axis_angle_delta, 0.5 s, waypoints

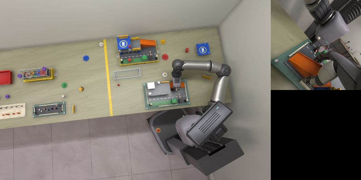R 348 -72 52, -2 -1 -100, -93 38 1, 50, tips 12 7 104, 20 70 105, 5 70 105, -8 34 50. Base. Camera 266 293 1319, 14 -7 -99, -46 -89 0

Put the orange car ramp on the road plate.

position: 1.0 -1.0 2.7; rotation: -0.10 -0.06 -0.99 4.4; gripper: 5.0; thumb: 0.1 0.1 0.0; index: 0.0 0.1 0.0; middle: 0.0 0.1 0.0; ring: 0.0 0.0 0.9
base: 0.1 0.0 0.0
